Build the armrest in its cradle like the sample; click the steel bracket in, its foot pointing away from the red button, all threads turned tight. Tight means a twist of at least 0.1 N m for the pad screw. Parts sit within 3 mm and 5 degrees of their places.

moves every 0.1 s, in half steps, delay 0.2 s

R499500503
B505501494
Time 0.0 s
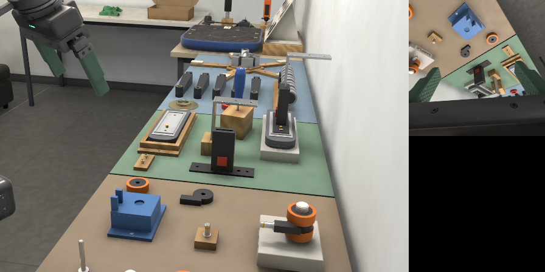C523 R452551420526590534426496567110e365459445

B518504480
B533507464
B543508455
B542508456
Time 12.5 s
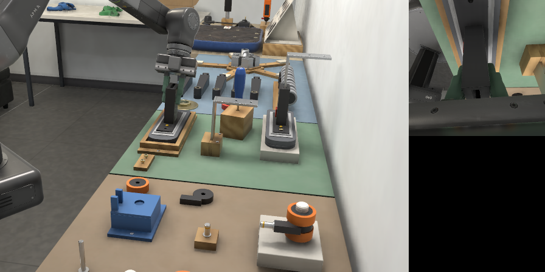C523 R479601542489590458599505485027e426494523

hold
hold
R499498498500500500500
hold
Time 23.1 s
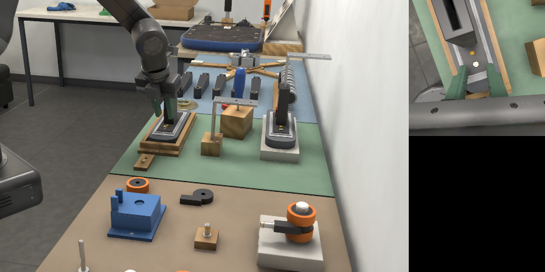C523 R477604527516594530588500452027e416473493

R488498455500564500500
R488504457500562500500
R488504457500560500500
R489504459502558499500
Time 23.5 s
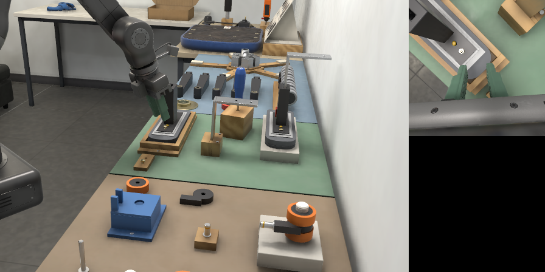C523 R475604518528594519556500417027e411470491

R489502459501556497500
R488504457500558500500
R488504457500562500500
R488504455500564500500
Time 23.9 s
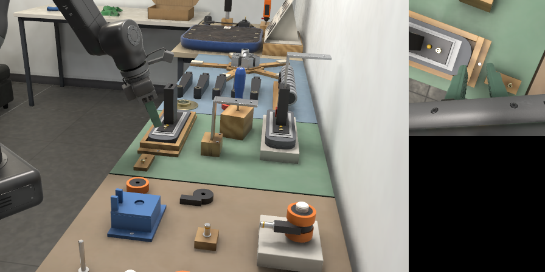C523 R472605509533594506518500402027e411470491

R484504452500566500500
R484504452501568497500
R483510455499566498500
R485518459500566500500
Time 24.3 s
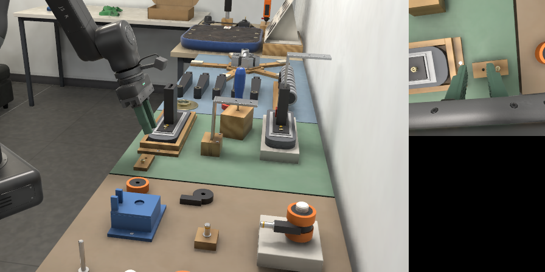C523 R469606499533594490470500405027e411470490

R487526466500566500500
R489534476500560500500
R491534488500550500500
R496522495500530500500
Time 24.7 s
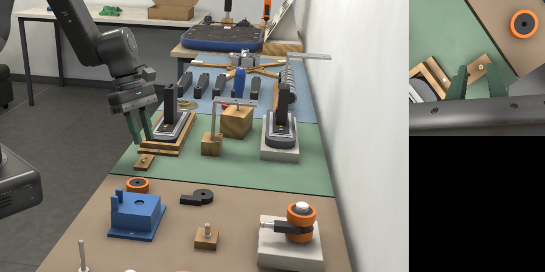C523 R467611492524594476429500429027e417473494

R497508497500514500500
hold
hold
R498520501500500500500
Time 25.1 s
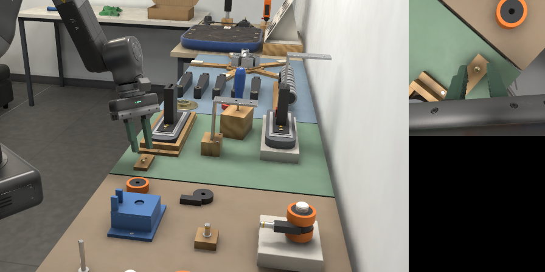C523 R466614491520594472420500441027e420476497

R496538501500502500500
R496538501
R497524499
R497512499
